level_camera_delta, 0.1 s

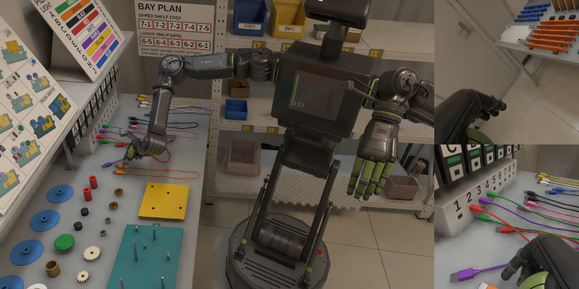R -298 849 1012, -56 83 -5, -8 1 100, 11, tips 15 28 124, 15 65 125, 6 43 74, -10 40 66, -22 39 59. L 354 517 597, 0 100 0, 44 0 90, 96, tips 15 12 123, 21 -106 124, 4 -106 125, -13 -107 122, -28 -104 102. Base. Camera 889, 3 60 80, 100 -6 0

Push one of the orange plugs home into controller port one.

R493512504500486501501t500500501i500500501m500500500r499500500l500500500 L500500501500500500500 B500500500
